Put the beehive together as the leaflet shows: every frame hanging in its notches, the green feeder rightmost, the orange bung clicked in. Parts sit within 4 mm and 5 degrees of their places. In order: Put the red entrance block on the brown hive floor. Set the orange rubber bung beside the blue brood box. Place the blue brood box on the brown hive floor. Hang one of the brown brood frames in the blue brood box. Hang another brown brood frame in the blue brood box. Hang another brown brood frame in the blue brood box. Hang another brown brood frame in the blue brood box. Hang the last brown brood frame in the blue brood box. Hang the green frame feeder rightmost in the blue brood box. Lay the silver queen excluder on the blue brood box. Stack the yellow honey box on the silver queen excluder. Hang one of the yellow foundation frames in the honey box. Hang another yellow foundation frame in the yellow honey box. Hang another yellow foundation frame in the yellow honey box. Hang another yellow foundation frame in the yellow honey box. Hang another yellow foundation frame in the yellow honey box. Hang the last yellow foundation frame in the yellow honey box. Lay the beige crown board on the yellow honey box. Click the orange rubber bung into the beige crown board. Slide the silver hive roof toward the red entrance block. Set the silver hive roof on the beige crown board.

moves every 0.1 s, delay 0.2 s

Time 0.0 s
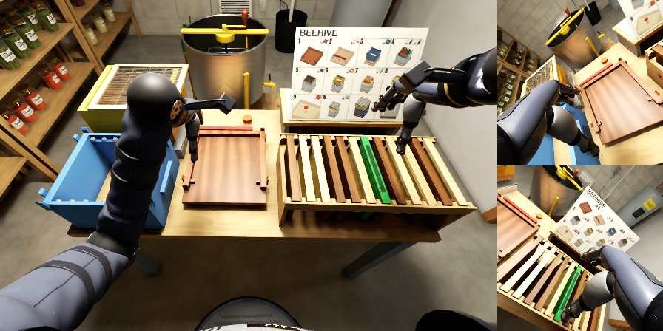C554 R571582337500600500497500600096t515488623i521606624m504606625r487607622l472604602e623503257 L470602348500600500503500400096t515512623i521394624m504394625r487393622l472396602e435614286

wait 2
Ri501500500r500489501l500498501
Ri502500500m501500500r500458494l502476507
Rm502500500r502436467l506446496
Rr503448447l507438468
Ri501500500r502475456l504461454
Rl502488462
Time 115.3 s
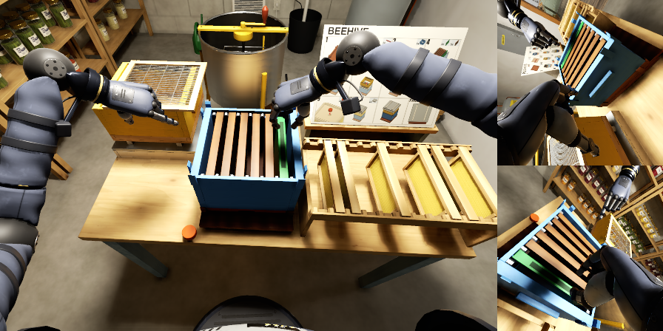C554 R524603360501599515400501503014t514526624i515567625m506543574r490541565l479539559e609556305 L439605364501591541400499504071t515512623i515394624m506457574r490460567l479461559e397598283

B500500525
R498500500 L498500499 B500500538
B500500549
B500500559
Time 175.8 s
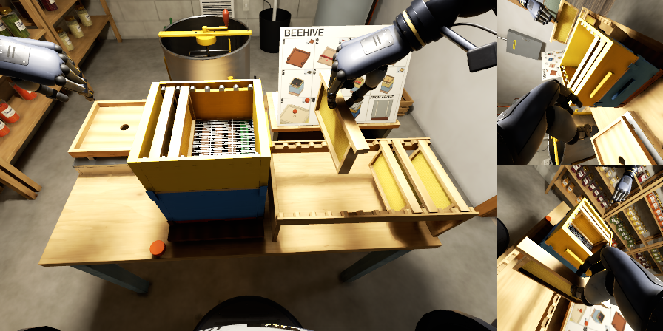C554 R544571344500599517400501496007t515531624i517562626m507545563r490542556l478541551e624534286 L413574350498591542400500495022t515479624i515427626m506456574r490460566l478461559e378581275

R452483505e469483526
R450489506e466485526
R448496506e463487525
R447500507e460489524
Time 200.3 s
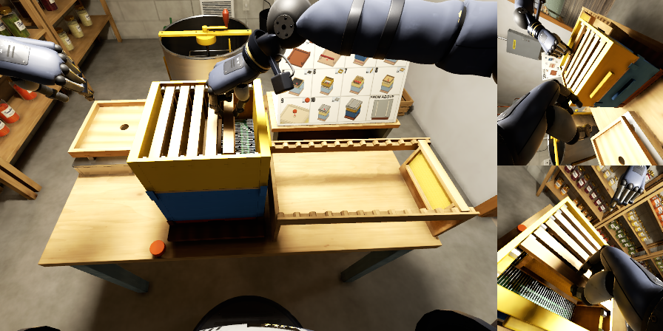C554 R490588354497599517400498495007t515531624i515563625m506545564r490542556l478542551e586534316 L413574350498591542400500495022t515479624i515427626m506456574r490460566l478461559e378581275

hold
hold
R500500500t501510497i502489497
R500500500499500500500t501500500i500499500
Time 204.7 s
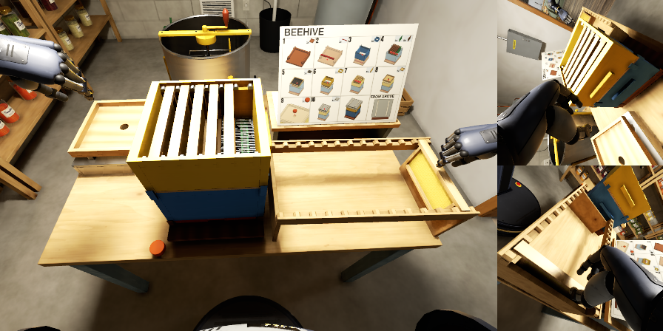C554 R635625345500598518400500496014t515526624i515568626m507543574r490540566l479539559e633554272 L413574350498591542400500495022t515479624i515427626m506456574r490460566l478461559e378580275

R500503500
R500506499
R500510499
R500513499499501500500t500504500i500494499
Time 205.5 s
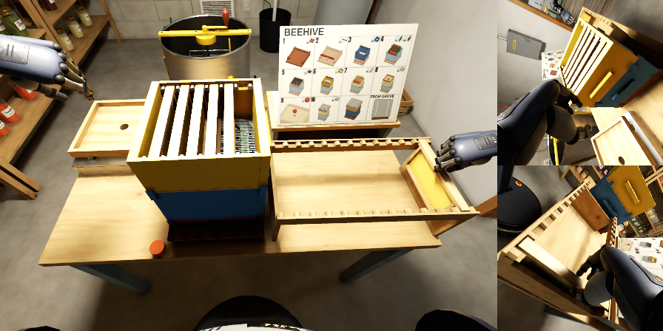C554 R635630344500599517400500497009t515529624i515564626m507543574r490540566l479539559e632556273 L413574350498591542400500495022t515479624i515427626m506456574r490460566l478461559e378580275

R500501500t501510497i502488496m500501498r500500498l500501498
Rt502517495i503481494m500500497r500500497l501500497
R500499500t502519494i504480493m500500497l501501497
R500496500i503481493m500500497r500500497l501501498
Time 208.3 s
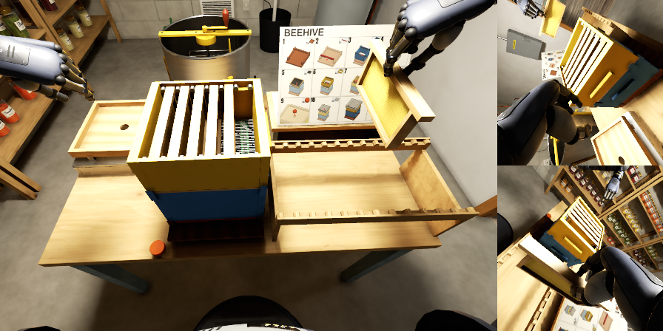C554 R565559349499599517400500497008t515531624i515562625m507545562r490543556l478542551e628535280 L413574350498591542400500495022t515479624i515427626m506456574r490460566l478461559e378581275

R446501505e478490526
R446500505e476490526
R445500504500499500500e473490527
R445501504e471491526
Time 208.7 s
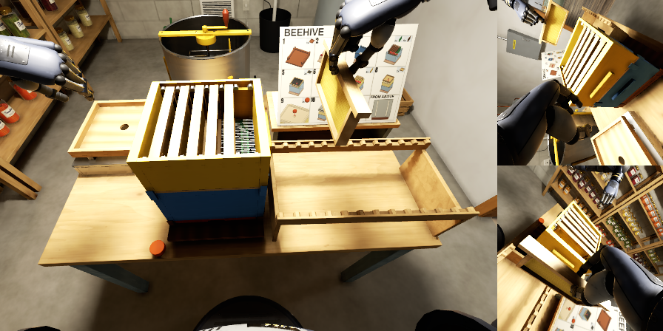C554 R542559352499599517400500496008t515531624i515562625m507545562r490543556l478542551e620530290 L413574350498591542400500495022t515479624i515427626m506456574r490460566l478461559e378581275

R446501504e468490525
R447501504e466490523
R450500504e466490520
R455500503t501519493
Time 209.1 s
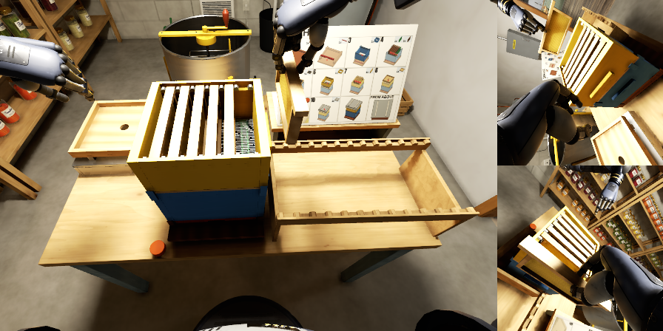C554 R518560353499599516400500495008t515531624i515562625m507545562r490543556l478542551e607525302 L413574350498591542400500495022t515479624i515427626m506456574r490460566l478461559e378581275

R466500502
R478500502
R491499501
hold
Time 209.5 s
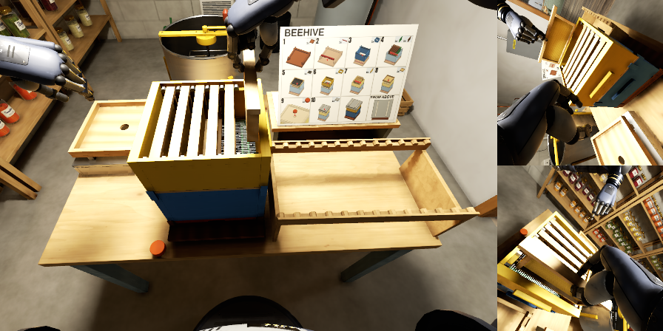C554 R500560355499599516400500495008t515531624i515562625m507545562r490543556l478542551e593522310 L413574350498591542400500495022t515479624i515427626m506456574r490460566l478461559e379581275

hold
hold
R500505500500499501500
R500512500
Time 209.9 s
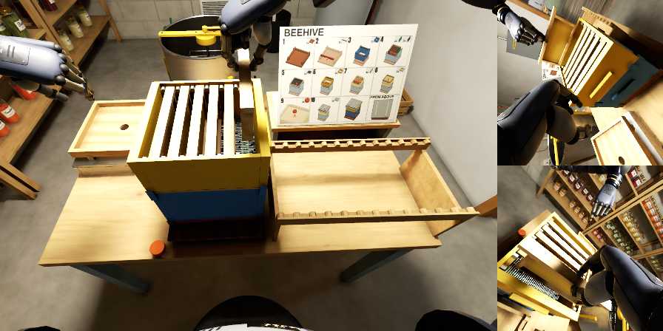C554 R499560355499599517400500495008t515531624i515562625m507545562r490543556l478542551e590522311 L413574350498591542400500495022t515479624i515427626m506456574r490460566l478461559e378581275

R500522499
R500532499500500501500e504511502
R500539500e503514503
R500540500e503516503
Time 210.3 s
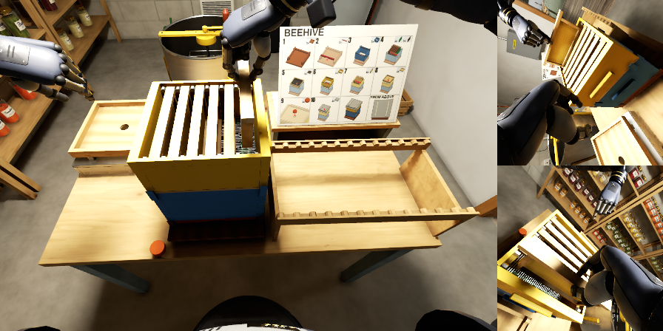C554 R499567355498599517400499494008t515531624i515562625m507545562r490543556l478542551e592525312 L413574350498591542400500495022t515479624i515427626m506456574r490460566l478461559e378581275

R500535499
R500527500
R500519500
R500512499
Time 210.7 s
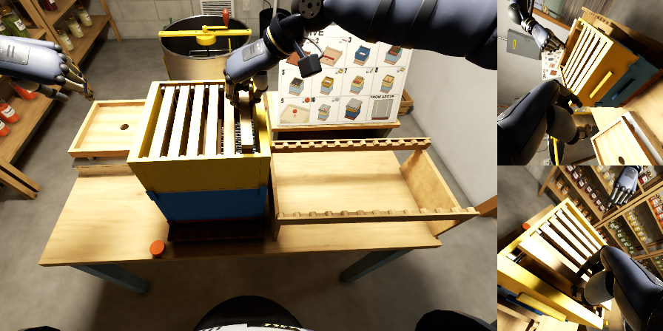C554 R498583355497599517400498494008t515531624i515562625m507545562r490543556l478542551e593531313 L413574350498591542400500495022t515479624i515427626m506456574r490460566l478461559e378581275

R500507500
R500504500
R500502500
hold
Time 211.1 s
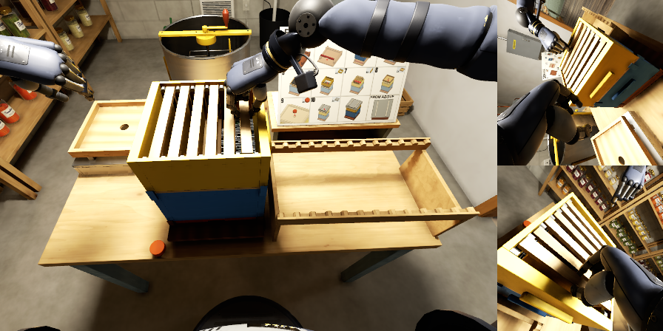C554 R498588355497599517400498494008t515531624i515562625m507545562r490543556l478542551e593535314 L413574350498591542400500495022t515479624i515427626m506456574r490460566l478461559e378581275

hold
R501500500499500500500t501514496i502486496
Rt501505499i501495499
Rt500499500i500501500
R501499500t500497500i500501500
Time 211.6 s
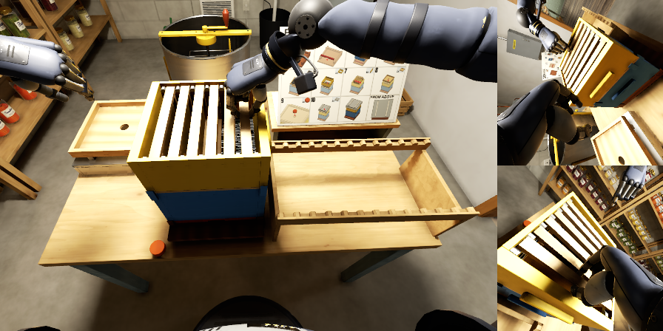C554 R498589355497599516400498494008t515531624i515562625m507545562r490543556l478542551e593535314 L413574350498591542400500495022t515479624i515427626m506456574r490460566l478461559e378581275

R501497500t500497500i500502499
R501494500
R501489500t500497500
R500485500
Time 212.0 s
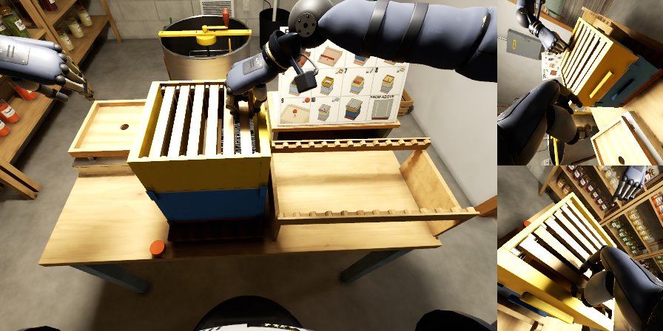C554 R498588355497599516400498494010t515530623i515565626m507545562r490543556l478542551e593535314 L413574350498591542400500495022t515479624i515427626m506456574r490460566l478461559e378581275

R500485499i500501500m500499504r500499502l500499501e498490499
R499488499t500499501i500501501m500499506r500498506l501498505
Rr500499505l500498504
R500498500r500499503l501498506
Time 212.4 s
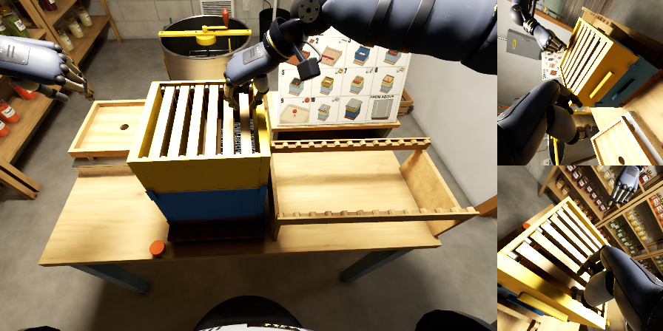C554 R499583355497599516400498494013t515527623i515566625m507545563r490543556l478542551e593532313 L413574350498591542400500495022t515479624i515427626m506456574r490460566l478461559e378581275

Rm499500502r500498504
Rm499500502l501499504
Rl500500502 L500499500
Rm500500502r500500502 L500495503
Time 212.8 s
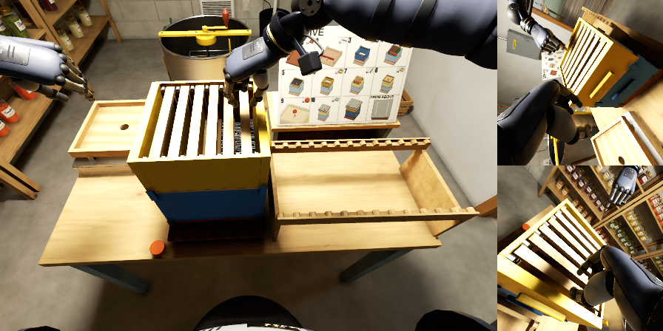C554 R498581355497599516400498494014t514527624i515567626m507544568r490541562l479539557e593531313 L413574350498591542400500495022t515479624i515427626m506456574r490460566l478461559e378581275

Rm500500502l500500501 L500490508
Rm500500502 L500484514
Rm500500502r500501501 L500479518
Rm500500502 L500476519e504477519
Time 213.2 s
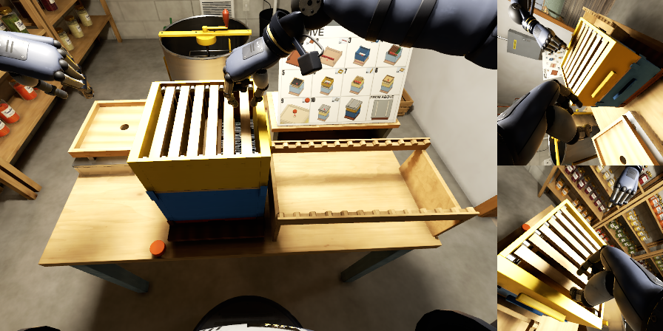C554 R498581355497599516400498494014t514527625i515567626m506544571r490539565l479539559e593531313 L413572352498591542400500495022t515479624i515427626m506456574r490460566l478461559e379579277

Rm500500502 L499477519e502474516
Rm500500502 L498482514e505482515
L500487509e506491511
L500493505e504495507
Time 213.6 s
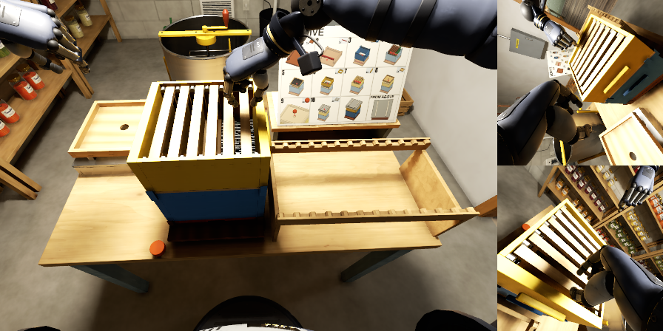C554 R498581355497599516400498494014t514527625i515567626m506544573r490540566l479539560e593531313 L413562360498591542400500495022t515479624i515427626m506456574r490460566l478461559e381570286

L500498502e500498501
hold
hold
B500500499
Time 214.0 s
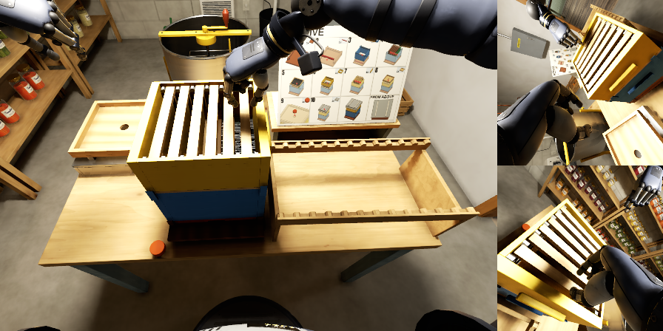C554 R498581355497599516400498494014t514527625i515567626m506544574r490540566l479539560e593531313 L413559363498591542400500495022t515479624i515427626m506456574r490460566l478461559e383567289

B500500493
B500500482
B500500469
R503500500 L503500500 B500500457
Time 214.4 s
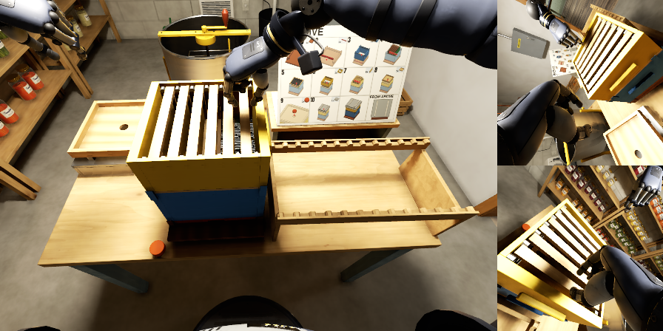C554 R498581355497599516400498494014t514527625i515567626m506544574r490540566l479539560e593531313 L413559363498590543400500495022t515479624i515427626m506456574r490460566l478461559e383567289

B500500447
L502499501 B500500439
B500500432
R501500500 L501500500 B500500427
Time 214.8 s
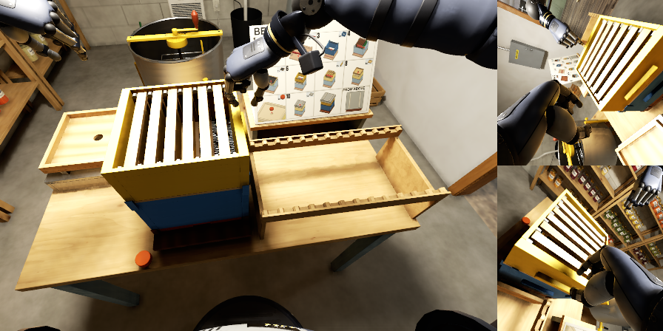C554 R499581355497599516400498494014t514527625i515567626m506544574r490540566l479539560e593531313 L413559363498591542400500495022t515479624i515427626m506456574r490460566l478461559e383567289

B500500425
B500500424
L501499499 B500500426
R500500499 B500500430
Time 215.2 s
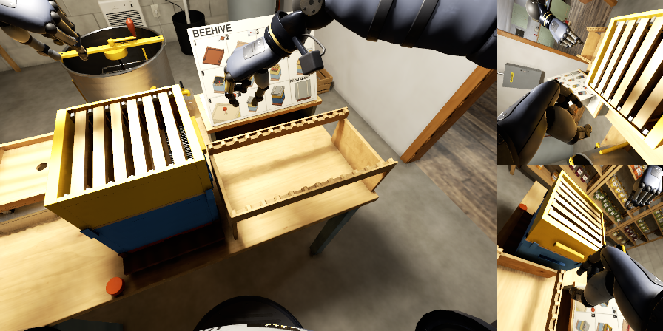C554 R499581355497599516400498494014t514527625i515567626m506544574r490540566l479539560e593531313 L413559363498591542400500495022t515479624i515427626m506456574r490460566l478461559e383567289

B500500436
B500500444
B500500454
L498500499 B500500465
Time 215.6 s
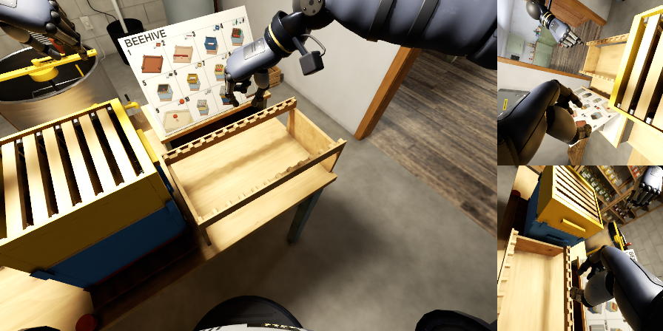C554 R499581355497599516400498494014t514527625i515567626m506544574r490540566l479539560e593532313 L413559363498591542400500495022t515479624i515427626m506456574r490460566l478461559e383567289

R498499499 B500500477
L498500499 B500500489
R497500500 L497500499 B493500498
R498500500 L498500499 B479500501
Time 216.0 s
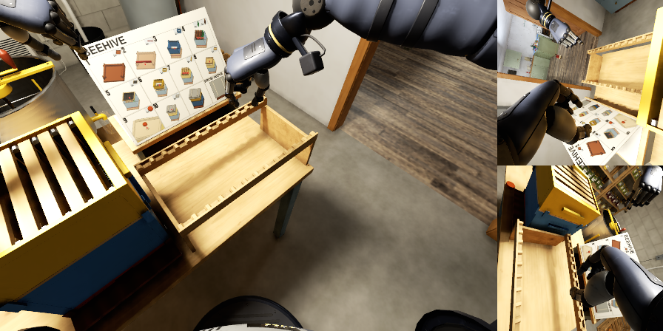C554 R499581355497599516400498494014t514527625i515567626m506544574r490540566l479539560e593532313 L413559363498591542400500495022t515479624i515427626m506456574r490460566l478461559e382567289

R499499497501500500500 B464500501
B453500501
B449500501
B452500500
